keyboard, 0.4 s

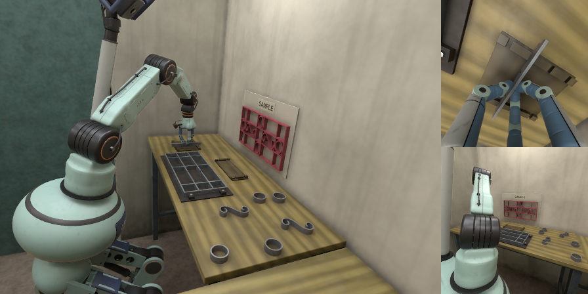R -149 483 1353, 0 100 0, -37 0 93, 0, tips 0 -10 146, 5 4 145, -5 4 146. Base. Camera 507, 3 34 94, 100 -8 0

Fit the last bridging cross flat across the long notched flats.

> d3 r26 s13 z28
